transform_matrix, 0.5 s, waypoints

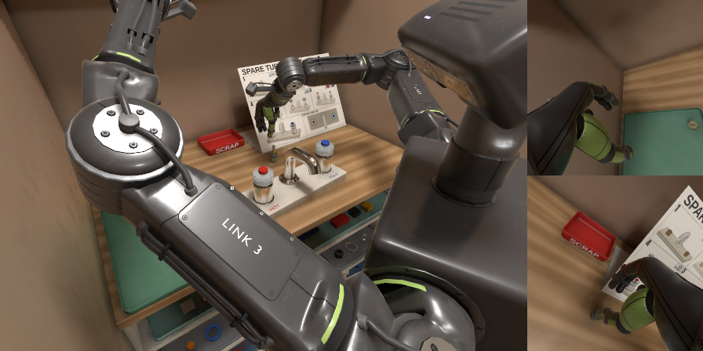R 498 -328 119, 0 0 -100, 85 -52 0, 32, tips 15 25 123, 23 72 125, 7 73 125, -10 40 65, -21 39 59. L 594 16 299, -1 0 -100, -100 -1 1, 68, tips 15 -5 125, 24 -89 125, 6 -89 125, -10 -40 66, -22 -39 59. Base. Camera 92 360 505, 43 -70 -57, -86 -51 -1
right matrix: 0.524 0.851 -0.004 0.498 0.851 -0.524 0.002 -0.328 0.000 -0.004 -1.000 0.119; gripper: 0.032; thumb: 0.015 0.025 0.123; index: 0.023 0.072 0.125; middle: 0.007 0.073 0.125; ring: -0.010 0.040 0.065; little: -0.021 0.039 0.059
left matrix: 0.006 -1.000 -0.007 0.594 -1.000 -0.006 0.004 0.016 -0.004 0.007 -1.000 0.299; gripper: 0.068; thumb: 0.015 -0.005 0.125; index: 0.024 -0.089 0.125; middle: 0.006 -0.089 0.125; ring: -0.010 -0.040 0.066; little: -0.022 -0.039 0.059
base: 0.000 0.000 0.000

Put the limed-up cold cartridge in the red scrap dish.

right matrix: 0.694 0.720 -0.009 0.482 0.720 -0.694 -0.001 -0.346 -0.006 -0.006 -1.000 0.087; gripper: 0.039; thumb: 0.015 0.019 0.124; index: 0.023 0.074 0.125; middle: 0.007 0.074 0.125; ring: -0.010 0.040 0.067; little: -0.021 0.039 0.060
left matrix: 0.006 -1.000 -0.015 0.585 -1.000 -0.006 0.008 0.045 -0.008 0.015 -1.000 0.358; index: 0.023 -0.089 0.125; ring: -0.010 -0.040 0.065; little: -0.021 -0.039 0.059
